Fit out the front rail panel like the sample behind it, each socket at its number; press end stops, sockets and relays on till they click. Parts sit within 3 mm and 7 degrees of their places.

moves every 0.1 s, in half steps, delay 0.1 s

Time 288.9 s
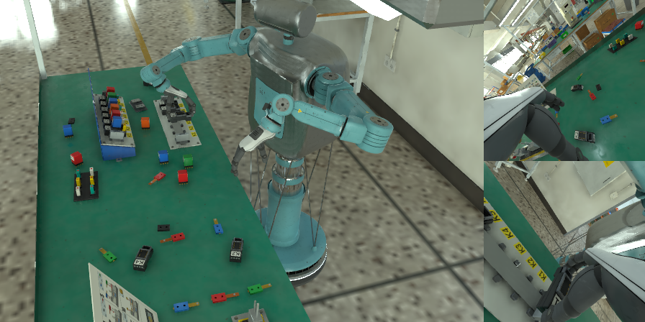C537 R439776702508597476595500530082t515498625i522595625m504595625e451725760 L510733557500600500584500555096t515511623i521395624m504395625e600698552

hold
hold
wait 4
R496516500
R491536499
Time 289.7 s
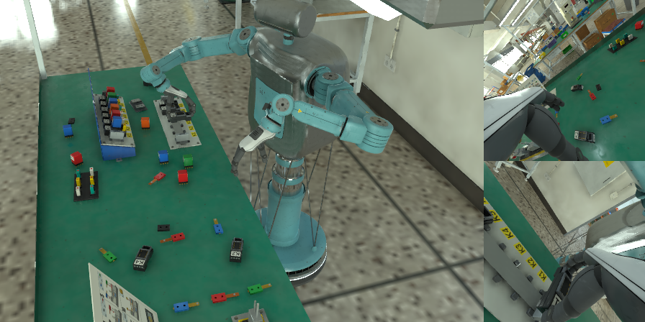C537 R439776702508597476595500530082t515498625i522595625m504595625e451725760 L510733557500600500584500555096t515511623i521395624m504395625e600698552

R493556498
R496566500498500501500
R498558501
R498538501
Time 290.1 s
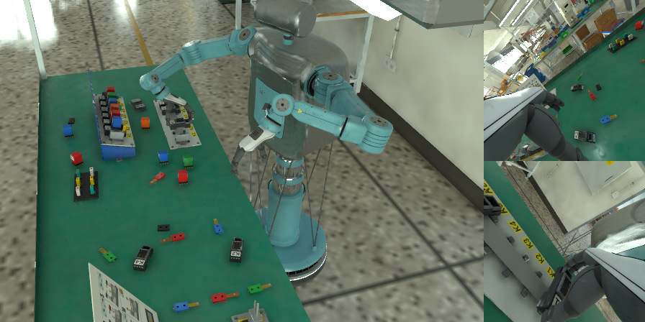C537 R437788702508597475595500530082t515498625i522595625m504595625e452730758 L510733557500600500584500555096t515511623i521395624m504395625e600699552

R500518500
R500506500
hold
Rt501522501i499483501
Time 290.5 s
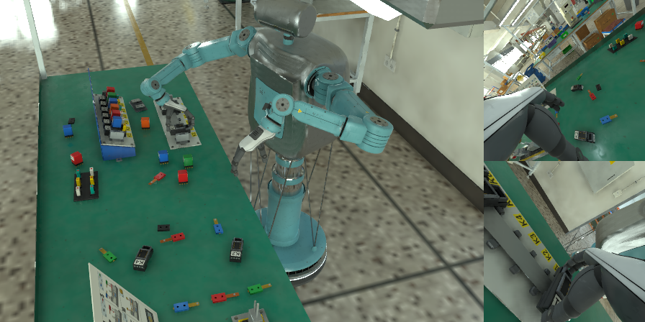C537 R437792702508597475595500530082t515498625i521595625m504595625e452731757 L510733557500600500584500555096t515511623i521395624m504395625e600698552

hold
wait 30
R500502500499498498500t501528500i499481501m500490500
R503506501495498498500t501529500
R503512501492500496500
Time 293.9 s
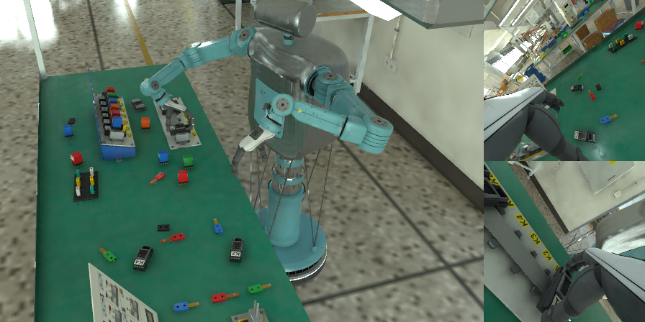C537 R437792702509596474595500531082t516498625i521595625m504595625e452731757 L510733557500600500584500555096t515511623i521395624m504395625e600698552

R501520502t501529500
R500524500
R500520500
R500514500
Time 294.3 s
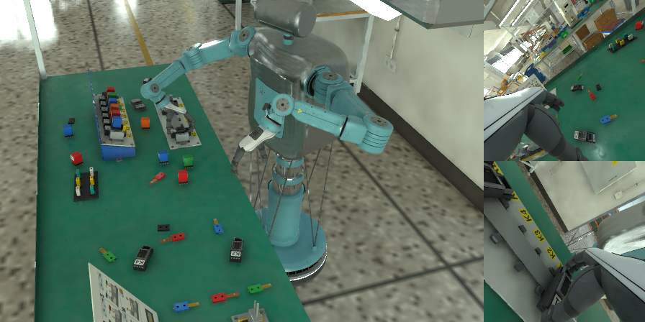C537 R437796703510595472595499531082t516498625i521595625m504596625e453733757 L510733557500600500584500555096t515511623i521395624m504395625e600698552

R502514499
R501516497
R500516500
R500520500
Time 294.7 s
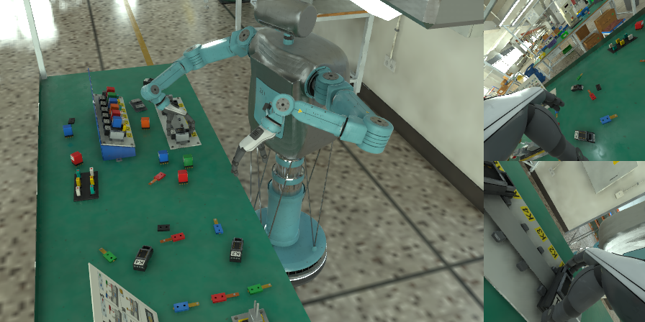C537 R437798702510595472595500531082t515499625i521596625m503596625e453733756 L510733557500600500584500555096t515511623i521395624m504395625e600698552

R502522499
R502522499
hold
hold
hold
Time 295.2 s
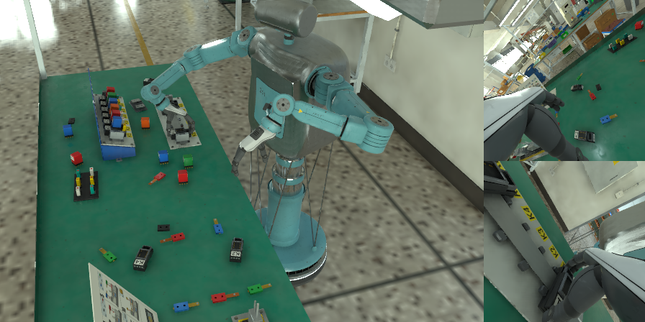C537 R437798703510595471595499531082t514499625i520596625m503596625e453734756 L510733557500600500584500555096t515511623i521395624m504395625e600698552

R502510499t502525501i500483501m501491500
R502502499t501510501i500493501m500496500
R502502499t500499500i500501500m500501500
hold
Rt500499500i500502500m500502500
Rt500499500i500502500m500502500
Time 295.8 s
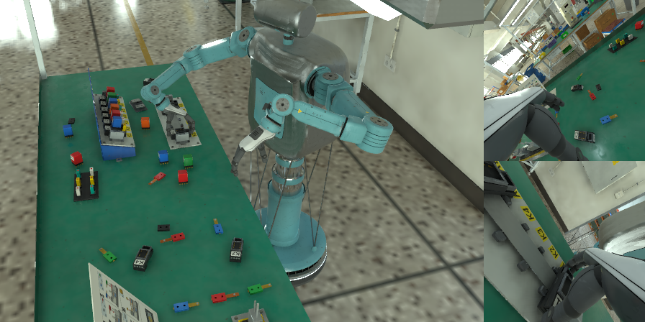C537 R437798703510595472595499531086t514496624i520597625m503597625e453734756 L510733557500600500584500555096t515511623i521395624m504395625e600699552

Rt500497500i500505500m500505500
Rt500493499i500505500m501507500
Rt501492498i501505499m501506500
R499500498t501495499
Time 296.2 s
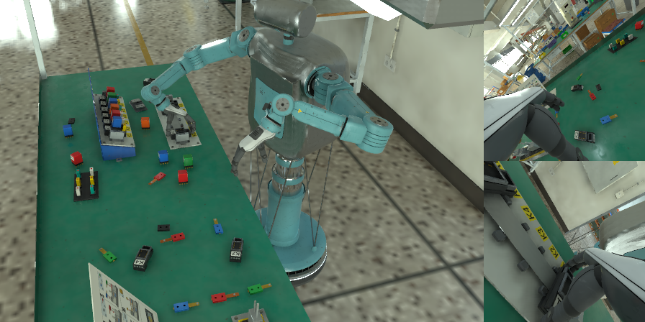C537 R437798702510595472595499531095t514492624i520602625m503601625e453734757 L510733557500600500584500555096t515511623i521395624m504395625e600699552

Rt501499500
hold
Ri500503499
hold
Ri500503499
R500500500i500503499
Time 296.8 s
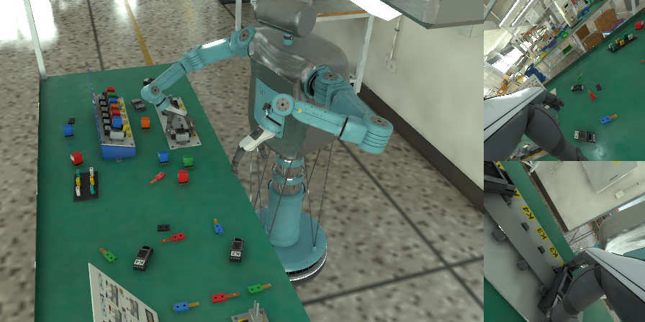C537 R437798702510595472595500531096t515488623i521604625m504605625e453734756 L510733557500600500584500555096t515511623i521395624m504395625e600698552

Ri500501499
hold
Ri500499500
hold
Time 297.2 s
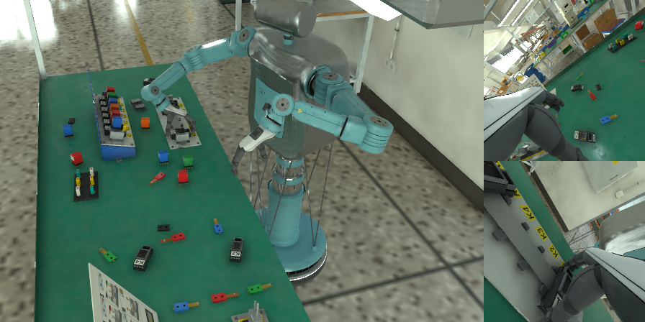C537 R437798702510595472595499531096t515488623i521605624m504605625e453734756 L510733557500600500584500555096t515511623i521395624m504395625e600698552

hold
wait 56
R500480500 L495510487500494500500
R500456500500502500500 L490524474500486500500
R496438500503516501500 L487546466500476500500
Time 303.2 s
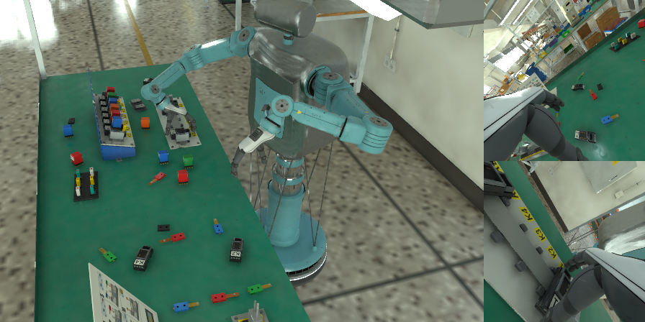C537 R437794702509595472595500530096t515488623i521604624m504605625e453732758 L509736554500600500581500559096t515511623i521395624m504395625e599699552

R490430502504532500500 L486568463500468500500
R477428502504546500500 L485586461500460500500
R467430502504556500500 L486596463500454500500
R458438501506562500500 L486600463498450501500
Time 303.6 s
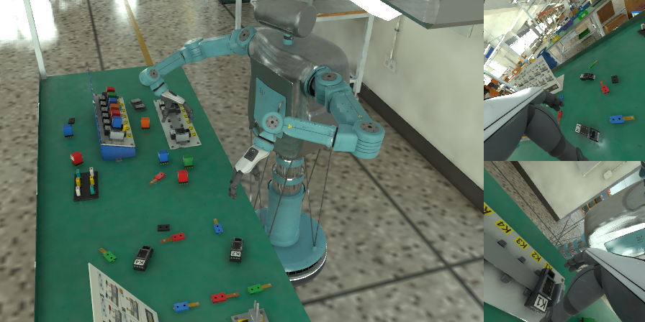C537 R433779703500597474600500499096t515488623i521604624m504605625e453725764 L506752546500600501562499579096t515511623i521395624m504395625e593704550

R452446503506562498500 L486602463498448501500
R450452504506562498500 L486602463498448501500e445538497
R449454502506562498500 L486598463500452500500e442536500
R449456500506562498500 L486584463498458501500
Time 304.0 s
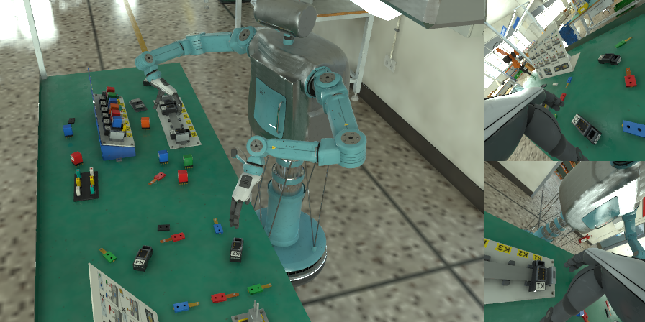C537 R423769703491598480592500460096t515488623i521604624m504605625e454721767 L503771539500600500533499594096t515511623i521395624m504395625e585710550

R449460502506562498500 L487568464498468501500
R449460502503562497500 L488546468498478501500
R449460500503560497500e502476510 L490526474500486500500
R449460500502560495500 L496510484500492500500
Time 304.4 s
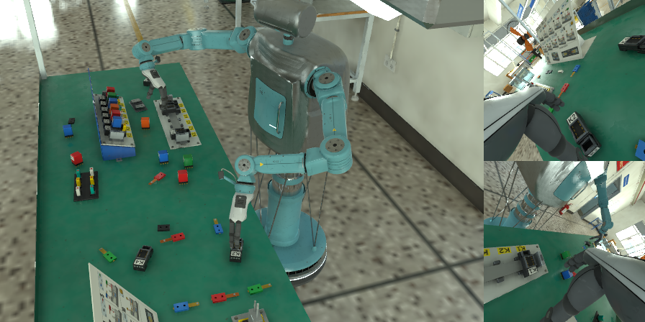C537 R411759704486599490560500420096t515488623i521604624m504605625e454716770 L500784531500600500511500599096t515511623i521395624m504395625e574717551

R451460499502562495500
R452458497502562495500
R455456493502562495500
R462452491502562495500
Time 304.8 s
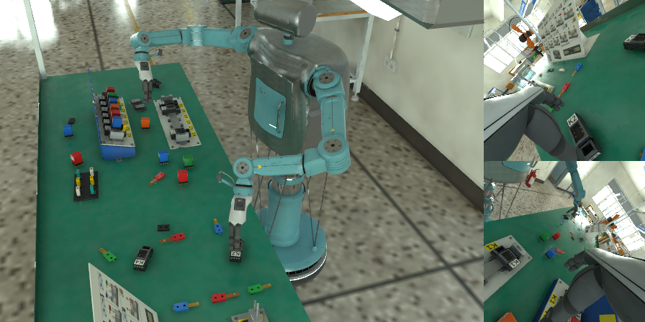C537 R401751704488599498519500402096t515488623i521604624m504605625e454713770 L500785530500600500510500599096t515511623i521395624m504395625e574718551

R475448486500562496500
R501448480500562494500
R525452476498562494500
R544462475498562494500
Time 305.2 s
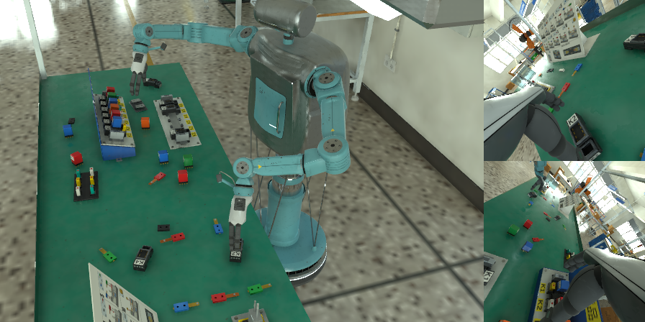C537 R400740700492600503474501403096t515488623i521604624m504605625e455709773 L500785530500600500510500599096t515511623i521395624m504395625e574718551

R557470475495562493500
R566478476495562493500
R567482475495562493500
R562488477496556495500
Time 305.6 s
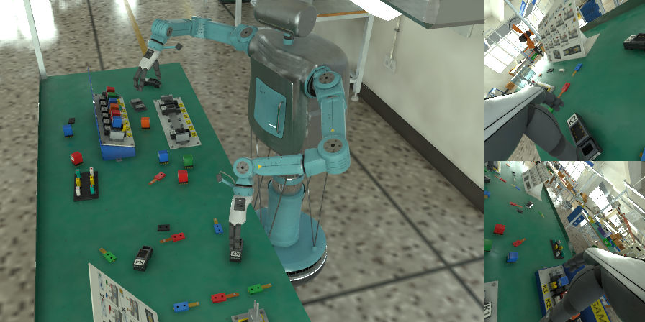C537 R413735695497600503434501425096t515488623i521604624m504605625e457706776 L500785530500600500510500599096t515511623i521395624m504395625e574718551

R554490480496546495500
R541494483497532497500
R527496486497522497500
R514498491499512498500
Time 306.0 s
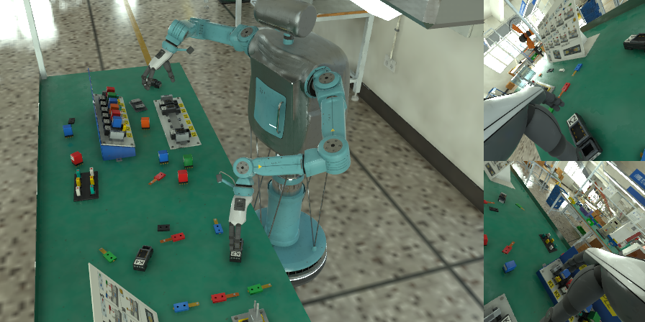C537 R422733691500600501417500444096t515488623i521604624m504605625e455707773 L500785530500600500510500599096t515511623i521395624m504395625e574718551

hold
hold
hold
hold
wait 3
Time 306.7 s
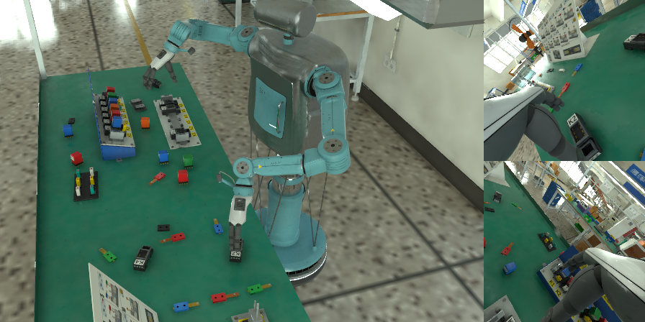C537 R423733690500600501416501445096t515488623i521604624m504605625e454707772 L500785530500600500510500599096t515511623i521395624m504395625e574718551

hold
L500504500
L501522497
L505542496
L505554496
L502556499
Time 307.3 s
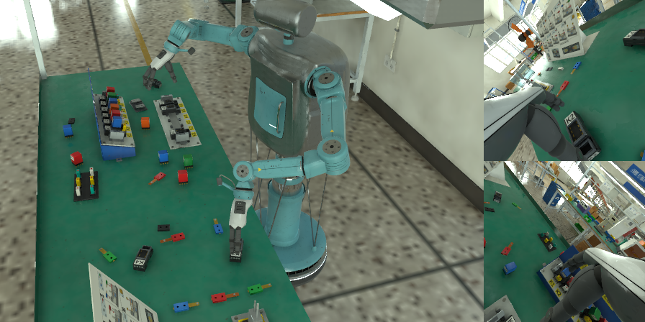C537 R423733690500600501416501445096t515488623i521604624m504605625e454707772 L501791530500600500510500599096t515511623i521395624m504395625e573721552

L498540501498502501500
L500520500
L500508500
hold
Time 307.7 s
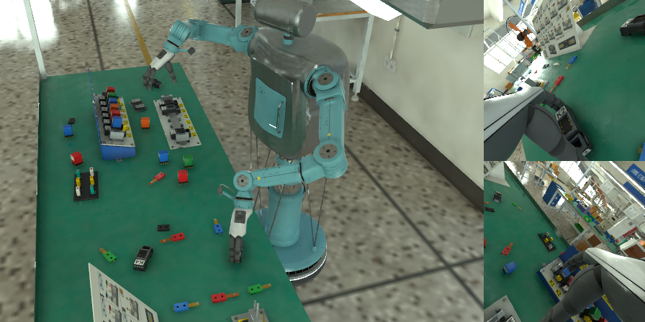C537 R423733690500600501416501445096t515488623i521604624m504605625e454707772 L501798530500600500511500599096t515511623i521395624m504395625e572723552

hold
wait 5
L502500499t500491501i500509501m500506500
L503500501503498501500i500513501m500511500
Li500507501m500512500
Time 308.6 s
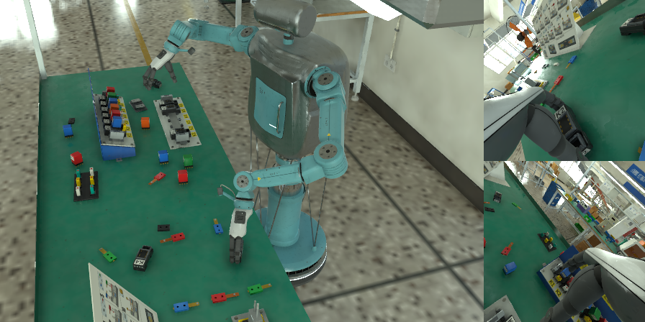C537 R423733690500600501416501445096t515488623i521604624m504605625e454707772 L501798530500600500511500599093t515507624i521400625m504398625e573723553

L500502500t500497500i500498500m500505500
Li500501500m500499500
Lt500489502i500507501m500502500
Lt500480502i500514501m500506500
